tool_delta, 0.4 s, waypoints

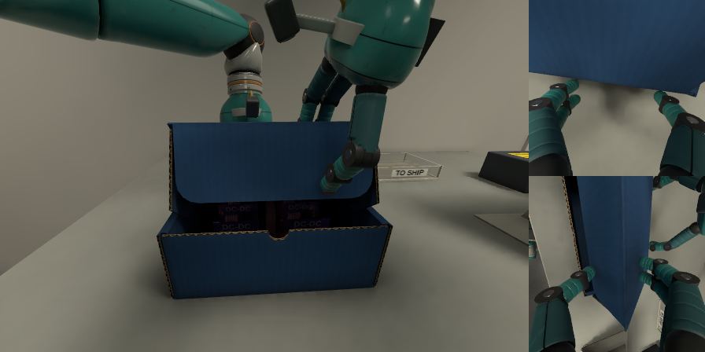R 64 66 224, -15 92 35, -7 -36 93, 60, tips 0 -39 146, 12 38 147, -12 39 146. L -27 147 343, 4 97 -24, -99 0 -16, 106, tips 0 62 146, 12 -60 147, -12 -61 146. Base. Head 0 22. Camera 1069, 0 37 93, 100 0 0

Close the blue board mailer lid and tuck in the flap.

R499491508493501499499t500500500i500500501m500501500 L500500500500500500499t500500500i500500500m500500500 B500500500
